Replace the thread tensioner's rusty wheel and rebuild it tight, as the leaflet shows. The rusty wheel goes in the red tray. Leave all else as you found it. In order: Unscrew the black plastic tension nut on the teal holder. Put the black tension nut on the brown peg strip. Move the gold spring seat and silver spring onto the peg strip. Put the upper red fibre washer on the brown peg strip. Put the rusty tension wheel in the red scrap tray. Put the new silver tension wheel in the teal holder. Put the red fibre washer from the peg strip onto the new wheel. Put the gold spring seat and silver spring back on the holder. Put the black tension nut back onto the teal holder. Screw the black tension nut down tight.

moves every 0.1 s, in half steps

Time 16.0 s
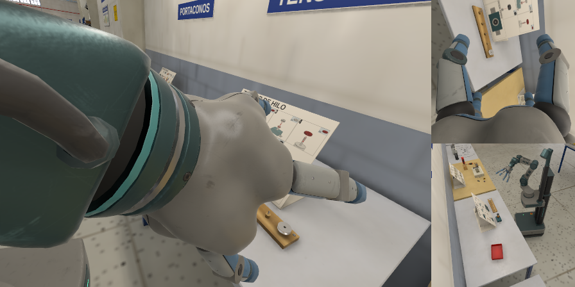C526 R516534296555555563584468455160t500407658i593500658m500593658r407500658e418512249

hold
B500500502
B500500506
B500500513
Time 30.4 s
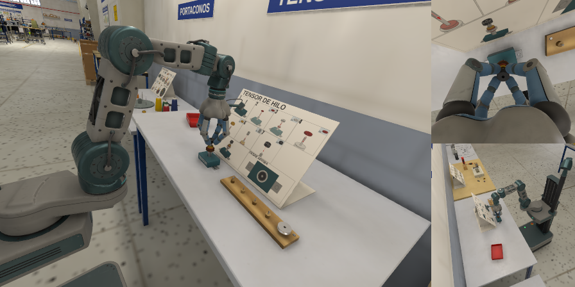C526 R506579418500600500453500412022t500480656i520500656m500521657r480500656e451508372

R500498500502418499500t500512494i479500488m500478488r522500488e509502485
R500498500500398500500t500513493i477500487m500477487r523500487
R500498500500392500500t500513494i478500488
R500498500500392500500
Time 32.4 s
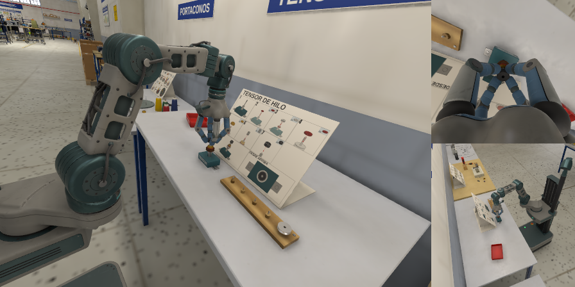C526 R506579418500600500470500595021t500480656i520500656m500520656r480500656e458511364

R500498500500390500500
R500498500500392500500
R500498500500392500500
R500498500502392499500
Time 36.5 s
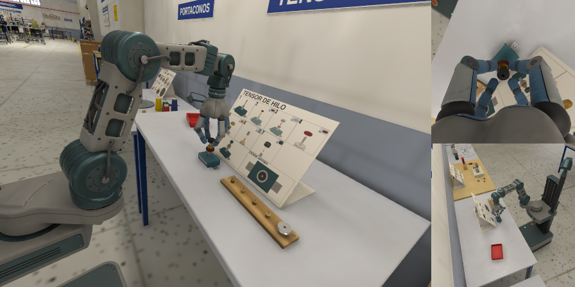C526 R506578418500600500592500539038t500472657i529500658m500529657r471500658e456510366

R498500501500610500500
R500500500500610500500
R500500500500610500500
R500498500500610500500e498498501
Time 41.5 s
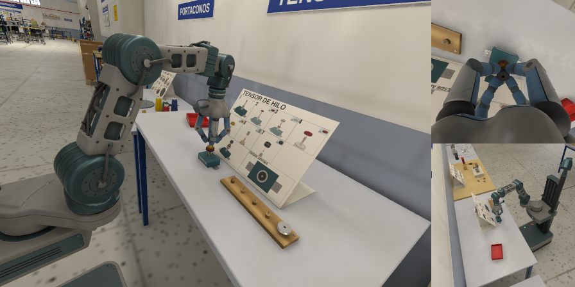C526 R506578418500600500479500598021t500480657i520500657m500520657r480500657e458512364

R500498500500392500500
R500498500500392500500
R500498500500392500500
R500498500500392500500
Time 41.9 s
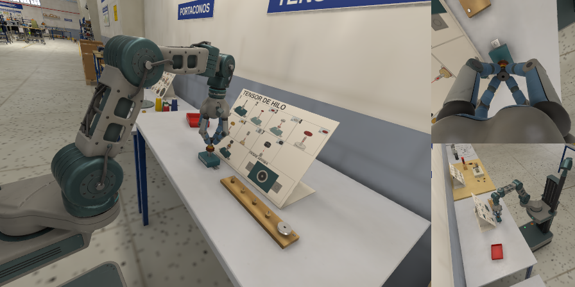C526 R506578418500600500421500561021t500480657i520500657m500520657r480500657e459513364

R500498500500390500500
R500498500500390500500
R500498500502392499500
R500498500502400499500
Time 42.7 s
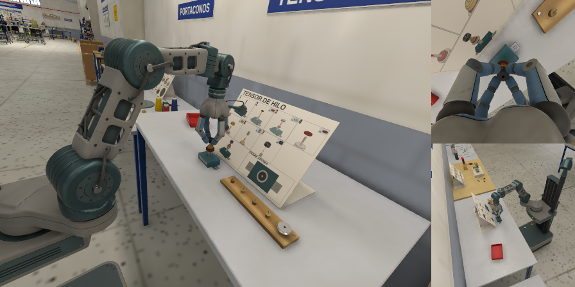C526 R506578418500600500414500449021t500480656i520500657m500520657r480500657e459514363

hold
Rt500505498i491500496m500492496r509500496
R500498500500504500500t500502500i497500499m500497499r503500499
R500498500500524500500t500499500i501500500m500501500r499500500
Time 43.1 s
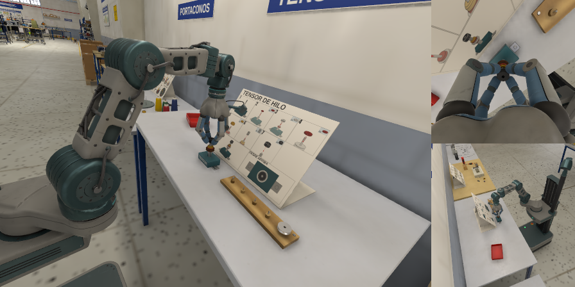C526 R506578418500600500414500450022t500480657i520500657m500521657r480500657e459514363

R500498500500548500500t500497500i503500500m500503500r497500500
R500500500500576500500t500495500i505500500m500505500r495500500
R500500500500598500500t500493500i507500500m500507500r493500500
R500500500500608500500m500505500
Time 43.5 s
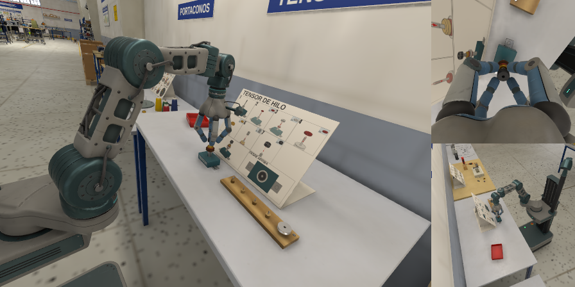C526 R506578418500600500400500500033t500474657i525500657m500526657r474500657e459513363

R499500498500610500500r497500500e500500500
R498500501500610500500
R500500500500610500500
R500500500500610500500
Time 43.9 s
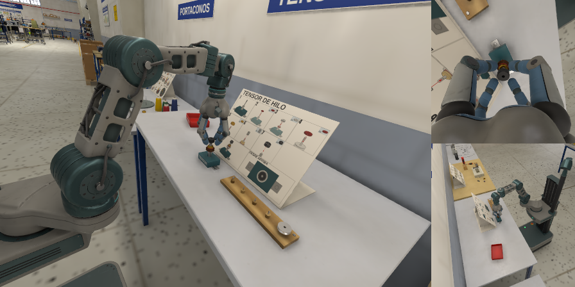C526 R506578418500600500431500573038t500471657i529500657m500529657r471500657e458512364

R500500500500610500500
R500498500500610500500
R500500500501610502500
R500500500501610502500
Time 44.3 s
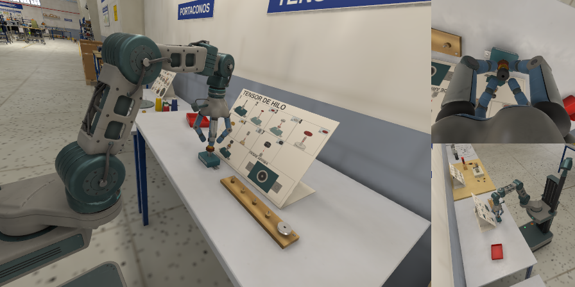C526 R506578418500600500495500600038t500471657i529500657m500529657r471500657e457511365

R500500500500610500500e501500502
R500500500500608500500
R499500498500610500500
R500500500500610500500
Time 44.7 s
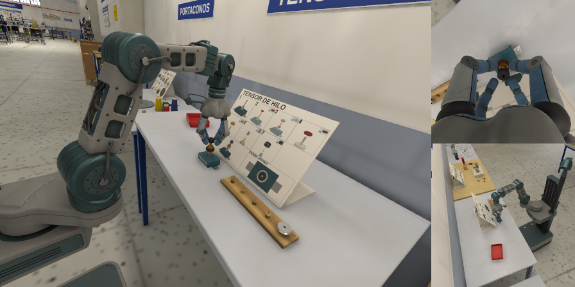C526 R506578418500600500576500565038t500471657i529500657m500529657r471500657e457511365

R501500502500610500500
R500500500500610500500
R499500498500610500500
R500500500500610500500
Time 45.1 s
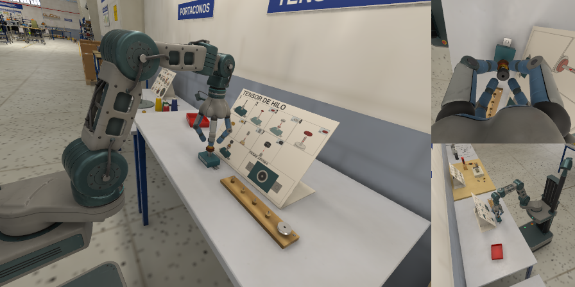C526 R506578418500600500599500489038t500471657i529500657m500529657r471500657e455510367

R500500500500610500500
R500498500500610500500
R500500500500610500500e496498502
R500500500500610500500
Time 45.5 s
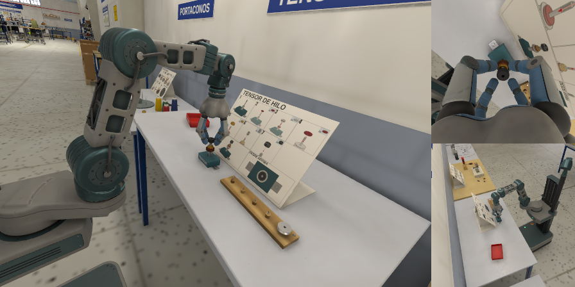C526 R506578418500600500560500420038t500471657i529500657m500529657r471500657e454509368

R500500500500610500500
R498500501499610498500
R500500500499610498500
R500498500500610500500
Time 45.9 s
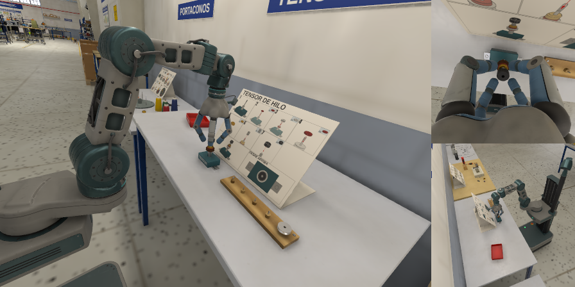C526 R506578418500600500493500400038t500471657i529500657m500529657r471500657e452508370

R500500500500602500500e495498504
R500500500500564500500
R500500500500524500500
hold
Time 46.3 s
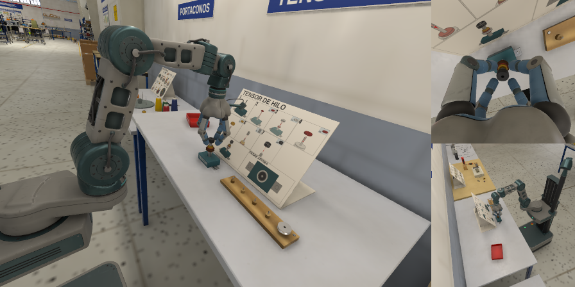C526 R506578418500600500438500421038t500471657i529500657m500529657r471500657e452508371

hold
Rt500504500i496500500m500496500r505500500
hold
Rt500504500i496500500m500496500r505500500
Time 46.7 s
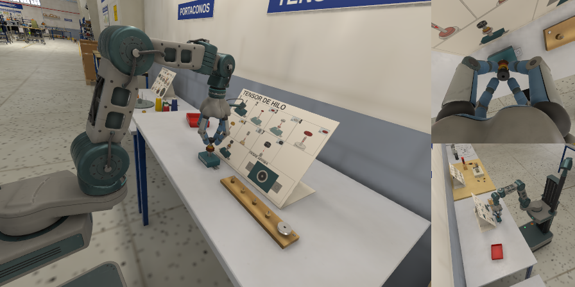C526 R506578418500600500439500421035t500473657i527500657m500527657r473500657e452508371

R499500498500498500500t500504500i496500500m500496500r505500500
R499500498500496500500t500504500i496500500m500496500
R500500500500490500500t500501500i497500499m500497499r503500499
R500500500500468500500t500507497i488500495m500488495r513500494
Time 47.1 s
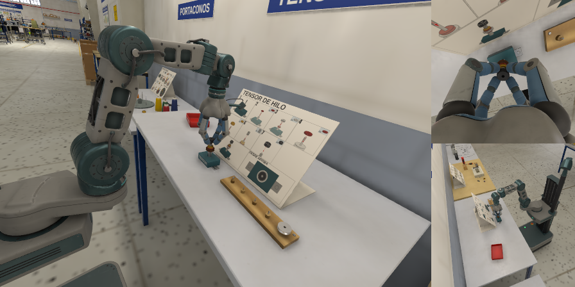C526 R506578418500600500442500419025t500478657i522500657m500522657r478500658e452508371

R502500499500442500500t500508496i487500494m500487494r514500493
R502498499500418500500t500508496i486500493m500487494r515500493
R500498500500400500500t500509496i485500493m500486493r516500492
R500498500502392499500t500510495i483500491m500484491r518500490
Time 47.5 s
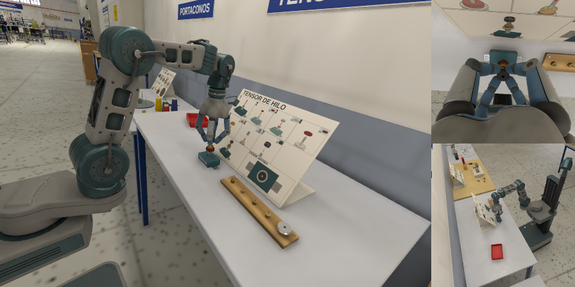C526 R506578418500600500484500401021t500480656i520500656m500520656r480500657e453508370

R500498500502392499500t500511495i481500490m500482490r520500489
R500498500500392500500t500512494i480500489m500481489r521500488
R500498500500390500500m500481490
R500498500500390500500
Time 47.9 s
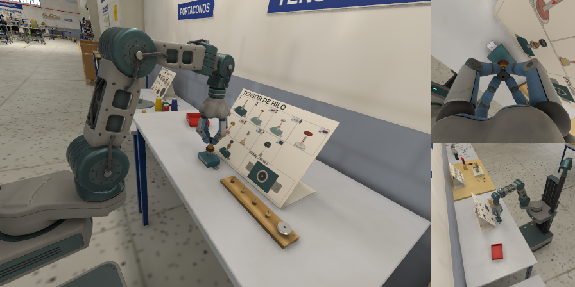C526 R506578418500600500568500426020t500480656i520500656m500519656r481500656e454509368

R500498500500392500500e513508490
R500498500500392500500
R500496500500390500500
R500498500500392500500
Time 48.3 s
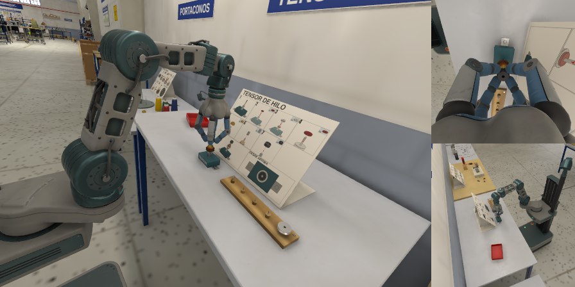C526 R506578418500600500600500498021t500480656i520500656m500520656r481500656e456510366

R500498500500392500500
R500498500500392500500
R500498500498392501500
R500496500498390501500
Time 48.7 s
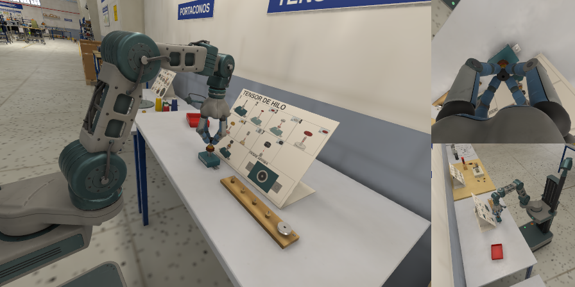C526 R506578418500600500572500570020t500480656i520500656m500520656r481500656e457511365

R500498500500390500500
R500498500500392500500
R500498500500392500500
R500498500500392500500e507508492
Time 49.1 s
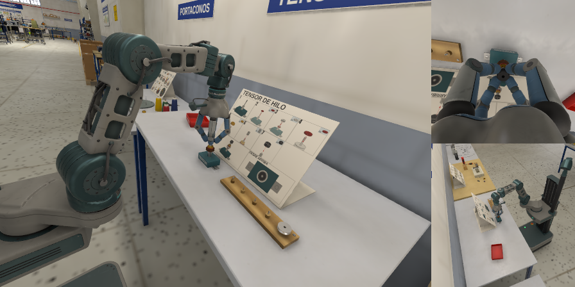C526 R506578418500600500499500600020t500480656i520500656m500519656r481500656e457511365

R500496500500392500500
R500498500500392500500
R500498500500392500500
R499498498500390500500i479500488m500480489r521500488
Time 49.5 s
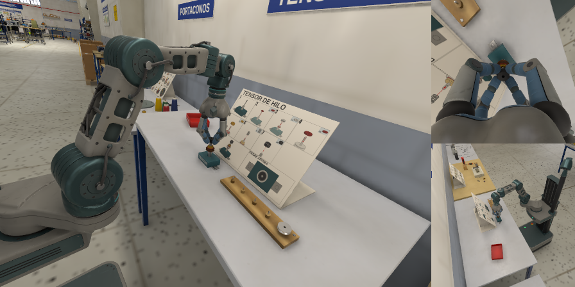C526 R506578418500600500428500569021t500480656i520500656m500520656r481500656e459513364

R500498500500390500500
R500498500500392500500
R500498500502392499500
R500498500502392499500
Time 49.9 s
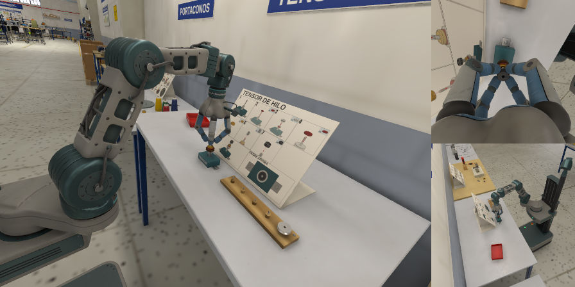C526 R506578418500600500400500496020t500480656i520500656m500520656r481500656e459513363

R500498500500398500500
R502498499500436500500
R502498499500476500500
Rr522500488
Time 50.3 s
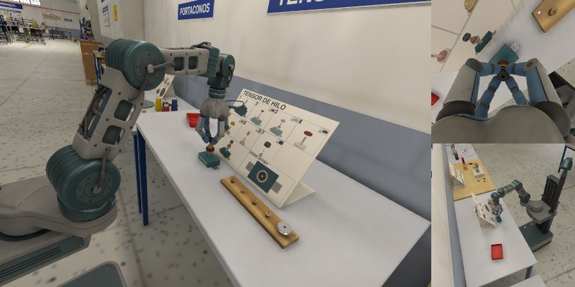C526 R506578418500600500414500449020t500480656i520500656m500520656r481500656e460514363

hold
Rt500509496i484500492m500485492r517500491
Rt500503499i494500498m500495498r506500498
R500498500500506500500t500499500i501500500m500501500r499500500
R500498500500524500500t500497500i503500500m500503500r497500500
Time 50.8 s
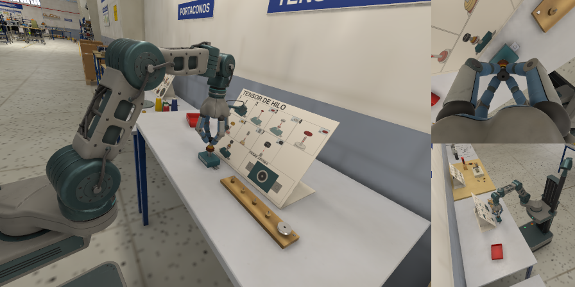C526 R506578418500600500412500452024t500479656i522500657m500521656r479500657e459514363

R500498500499548498500t500495500i505500500m500504500r496500500
R500500500499576498500
R500500500500598500500t500498500i502500500
R500500500500608500500t500498500i502500500m500503500r496500500
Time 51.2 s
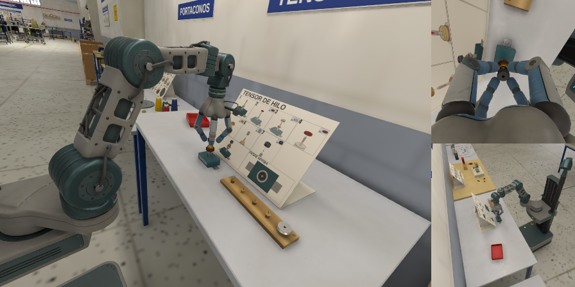C526 R506578418500600500400500510031t500475656i525500657m500525656r476500657e459513364

R500500500500610500500t500498501i503500501m500503501
R500500500500610500500t500497501m500503501r497500500e501500497
R500500500500610500500
R499500498500610500500m500502500r499500500
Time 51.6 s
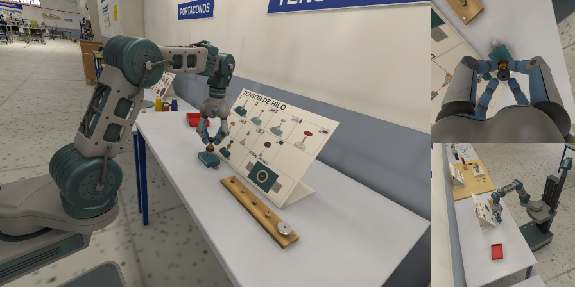C526 R506578418500600500439500579037t500472657i528500657m500528657r472500657e459513364

R498500501500610500500i501500500r499500500
R500500500500610500500m500501500
R502500499500610500500
R500500500500610500500
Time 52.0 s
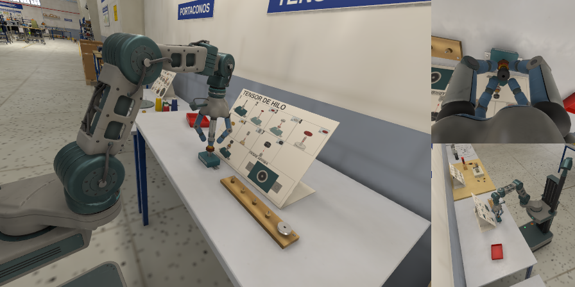C526 R506578418500600500515500599038t500471657i529500657m500529657r471500657e458511364

R500500500500610500500
R500500500500610500500
R500500500500610500500
R500500500502610499500
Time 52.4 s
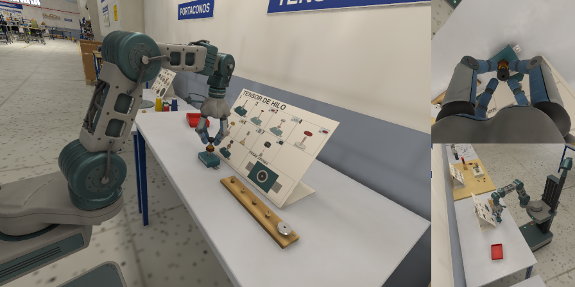C526 R506578418500600499576500565038t500471657i529500657m500529657r471500657e457510366

R500498500502610499500
R500498500500610500500
R500500500500610500500e499502503
R500502500500610500500
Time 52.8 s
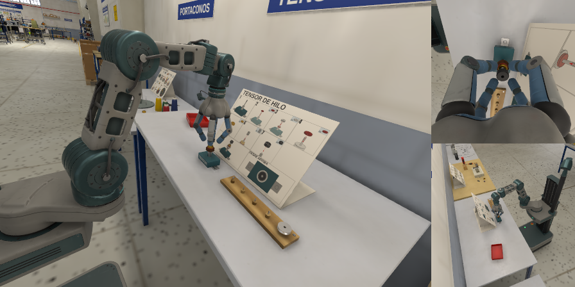C526 R506578418500600500598500479038t500471657i529500657m500529657r471500657e455510367

R501500497500610500500
R500500500500610500500
R498500501500610500500
R500498500502610499500
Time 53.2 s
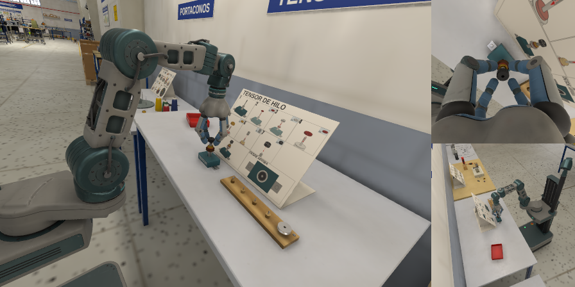C526 R506578418500600500552500414038t500471657i529500657m500529657r471500657e454509368

R500500500502610499500
R500500500500610500500
R500500500500610500500
R498500501500610500500e496498506
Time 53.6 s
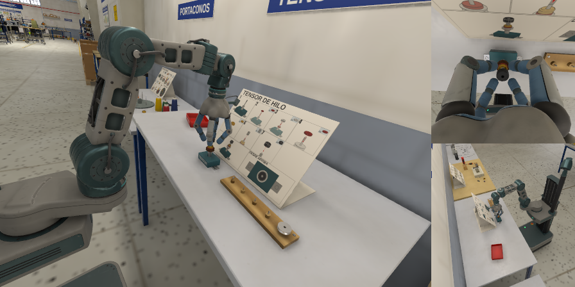C526 R506578418500600500473500404038t500471657i529500657m500529657r471500657e452508370

R498498501500602500500
R501498497500564500500
R500500500500524500500
hold
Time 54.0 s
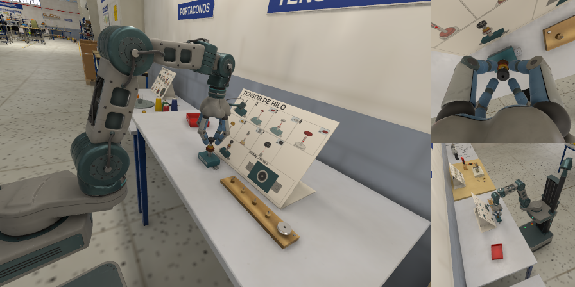C526 R506578418500600500438500421038t500471657i529500657m500529657r471500657e452508370

hold
Rt500504500i495500500m500496500r504500500
hold
Rt500504500i495500500m500496500r504500500
R500500500500498500500t500504500i495500500m500496500r504500500
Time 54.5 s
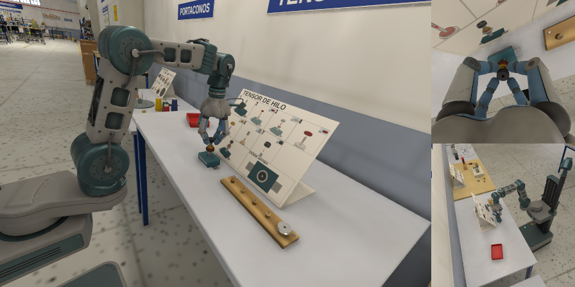C526 R506578418500600500439500421031t500475657i524500657m500525657r475500657e452508371

R500500500500496500500t500504500m500496500r504500500
R500500500500488500500t500501499i497500498m500497499r503500499
R500500500500468500500t500507497i488500494m500489495r511500495
R500500500500444500500t500510495i483500491m500485492r516500492
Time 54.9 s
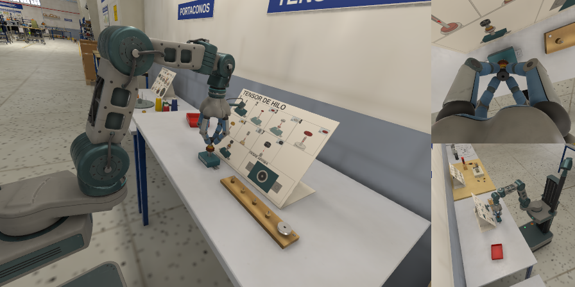C526 R506578418500600500444500417025t500478657i521500657m500522657r478500657e452508370

R500498500500418500500t500511495i482500491m500484492r517500491
R500498500500400500500t500512494i480500490m500481490r519500490
R500498500500392500500t500513493i478500488m500479489r522500488
R500498500500390500500t500514493i477500487m500478488
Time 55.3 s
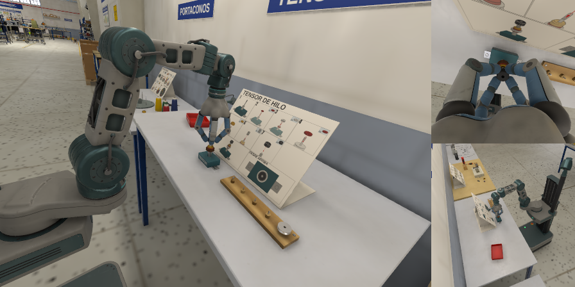C526 R506578418500600500514500401020t500480656i519500656m500520656r480500656e453509369

R500498500500392500500
R500498500500392500500r523500487
R500498500500392500500e511504486
R500498500500390500500
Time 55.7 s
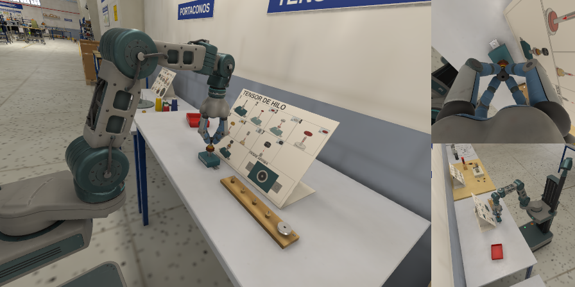C526 R506578418500600500581500441020t500480656i519500656m500520656r480500656e455509367

R499498498500390500500
R500498500501392502500
R500498500501392502500
R500498500500392500500
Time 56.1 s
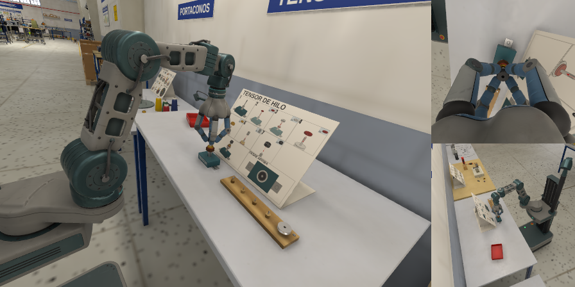C526 R506578418500600500598500517020t500480656i519500656m500519656r480500656e456510366

R500498500500392500500
R500498500500392500500
R502498499500390500500
R500498500500390500500
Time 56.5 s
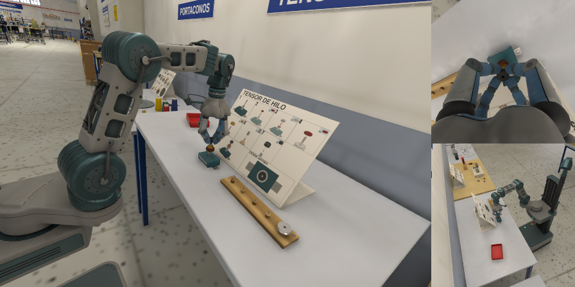C526 R506578418500600500564500577020t500480656i519500656m500519656r480500656e457511365

R502498499500392500500
R502498499500392500500
R500498500500392500500
R500498500500392500500e504510494
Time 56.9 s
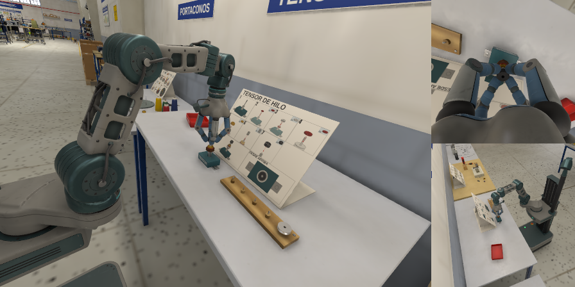C526 R506578418500600500479500598020t500480656i519500656m500519656r480500656e458511364

R500498500500392500500
R502498499500390500500
R502496499500390500500
R500496500502392499500
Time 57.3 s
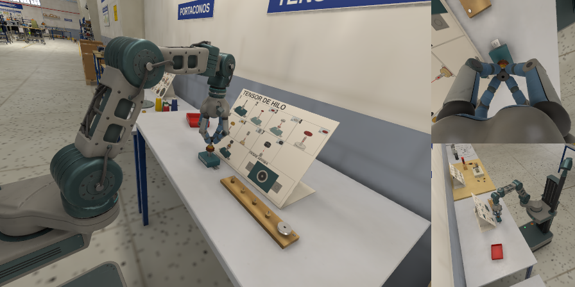C526 R506577418500600500415500553020t500480656i519500656m500520656r480500656e459513364

R500498500502392499500
R500498500500392500500
R500498500499392498500
R500500500500398500500
